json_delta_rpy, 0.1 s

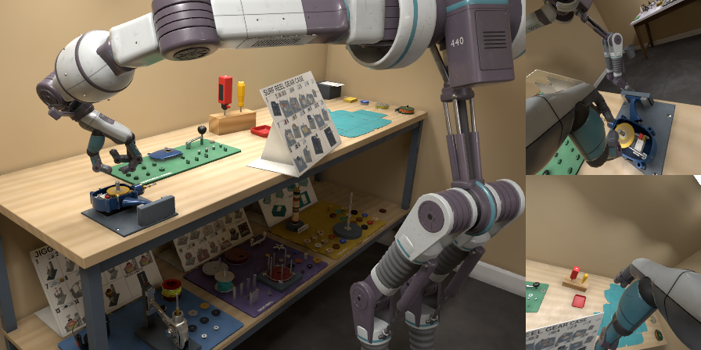R 597 68 567, 0 0 -100, 100 0 0, 119, tips 21 -14 152, 30 130 154, 6 130 155. L 315 794 102, 0 -2 -100, 27 96 -2, 9, tips 24 -37 134, 26 -79 135, 9 -54 93. Base. Camera -923 989 584, 83 -42 -37, -44 -90 3

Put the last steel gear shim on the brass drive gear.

{"left": {"position": {"x": 0.2, "y": 0.1, "z": 3.3}}}
